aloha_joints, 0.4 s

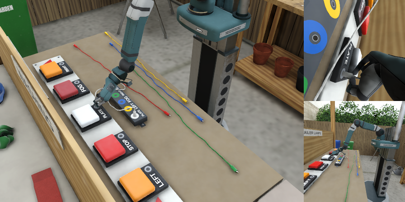R joints -4 69 94 -42 -62, 719 23 58, 58 -49 -65, 66 75 1, 4, tips 17 32 108, 18 56 109, 7 45 63. Torso joints 778. Base. Camera 1110 1034 1005, -43 -60 -67, -81 59 0
[-0.069, 1.199, 1.633, -0.725, -1.083, 0.04, 0.017, 0.032, 0.108, 0.018, 0.056, 0.109, 0.007, 0.045, 0.063, 0.778, 0.000, 0.000, 0.000]

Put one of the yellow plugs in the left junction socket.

[-0.115, 1.063, 1.812, -0.769, -1.085, 0.17, 0.017, 0.025, 0.107, 0.016, 0.069, 0.108, 0.006, 0.043, 0.073, 0.779, 0.000, 0.000, 0.000]
